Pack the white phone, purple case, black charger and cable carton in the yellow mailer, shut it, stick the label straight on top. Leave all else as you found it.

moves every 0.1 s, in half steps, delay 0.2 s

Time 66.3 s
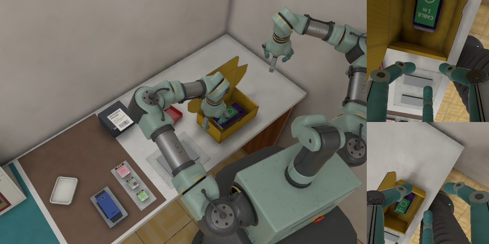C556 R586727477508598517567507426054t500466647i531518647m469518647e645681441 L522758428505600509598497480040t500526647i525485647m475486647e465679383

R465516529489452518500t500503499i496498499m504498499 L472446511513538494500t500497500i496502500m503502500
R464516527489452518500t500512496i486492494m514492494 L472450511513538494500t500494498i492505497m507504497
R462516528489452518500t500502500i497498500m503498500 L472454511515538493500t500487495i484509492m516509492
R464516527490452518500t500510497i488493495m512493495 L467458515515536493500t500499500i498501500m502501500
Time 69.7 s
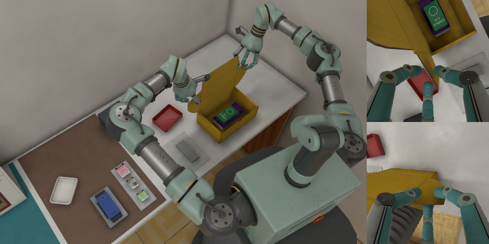C556 R560749493474594478596528505025t500479647i518510647m482510646e619697449 L503749446527594521569497428025t500521647i517490646m482490646e452684373

R503498488486576489500 L507498490488424488500
R513498481491580495500 L512498479495420494500
R519496474497584499500 L517496475499416498500
R519494469500586500500e584534486 L523496474500416500500
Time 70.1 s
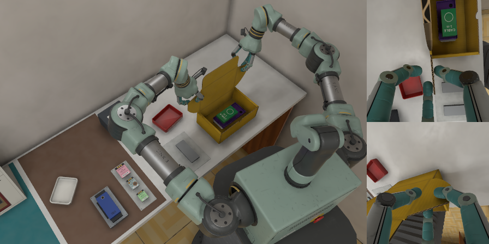C556 R559750492472594481590519461026t500479647i518510647m482511646e624698449 L504750447524594524592485464025t500521647i517490646m482490646e452684373

R513496466501586502500m500499500 L528496479500414500500
R508496465501584502500i498502500m500498500 L527496483500414500500
R501496464498584501500 L529496487502414499500m498504500
R499496465498584501500i496503499 L529496491502414499500t500499499
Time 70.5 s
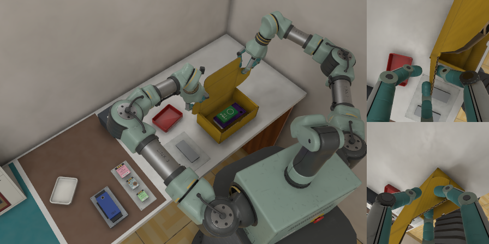C556 R562750488466594497560519422027t500479647i521509647m482512647e639704446 L507750443510594532598485513027t500521647i517490646m482486647e455679374

R495496465498586501500i495503499m500498500 L532498492502414499500m500505500
R491496465498586501500i494502499m500499500 L531498497500414500500m500505499
R487496466500586500500i495502499m500501500 L531498501500416500500
R483496468500586500500i495501499m500501500 L531498506500416500500m500505499
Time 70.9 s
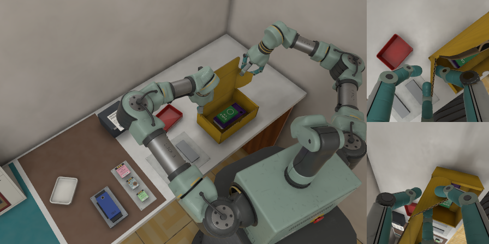C556 R563749483468594513515519403027t500479647i520511647m482510647e644706444 L512749442493594534579484559026t500521646i517490646m481488647e464676381

R480498470500584500500 L529498511500414500500m500504500
R477496473499576498500i496501499 L527496512498422501500
R483496481503532492500 L519496507494468507500
R492490486507484486500 L511492499490518511500
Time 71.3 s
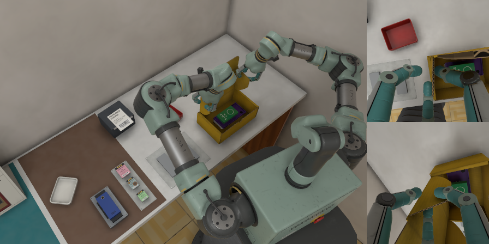C556 R560749478478594527466519408025t500479647i517510647m482511647e639706445 L517749443478594526540485590025t500520646i517490646m482490647e477675388

R501472484509460485500i498502499 L509472491490542511500
R506454480506464489500 L513456485493536508500m499501500
R505458482504480494500 L513458485495520504500
Ri499502500
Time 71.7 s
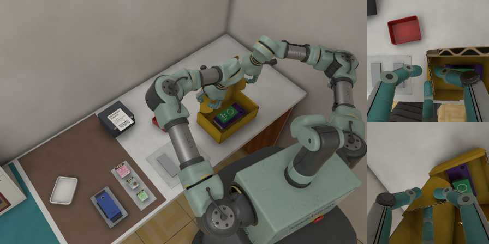C556 R559747476483594530471524407025t500479647i516510646m482511647e638701446 L519747444474594522545492589024t500520646i517490646m482491647e481671389

R500492496i500502500
Ri502500501 Lm500499500
Ri502498501 Lm500498500
Ri502498501
